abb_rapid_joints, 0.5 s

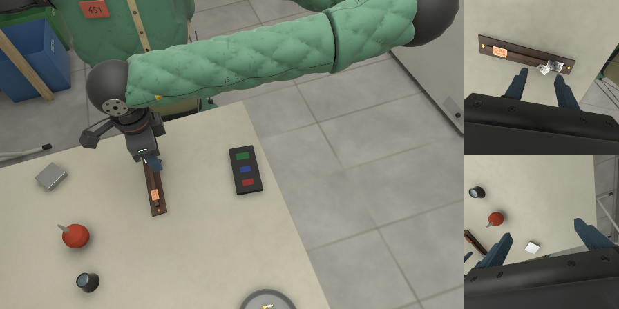R joints 107 56 -90 113 -76 98 -121, 690 -267 181, 0 0 -100, 0 -100 0, 110. L joints 98 39 -94 130 95 -87 9, 550 56 43, 0 0 -100, -99 -15 0, 48. Torso joints 467. Camera 934 204 609, -53 3 -85, 17 98 -8
T_ROB_R: MoveAbsJ [106.8,55.5,-90.5,113.1,-76.3,98.3,-121.4], vmax, fine, tool0;
T_ROB_R: g_MoveTo 110.0;
T_ROB_L: MoveAbsJ [98.4,39.2,-93.8,130.0,95.5,-87.1,9.0], vmax, fine, tool0;
T_ROB_L: g_MoveTo 48.0;
Set_torso [466.8];

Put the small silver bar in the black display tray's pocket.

T_ROB_L: MoveAbsJ [98.5,39.5,-93.6,130.1,95.7,-87.2,8.9], vmax, fine, tool0;
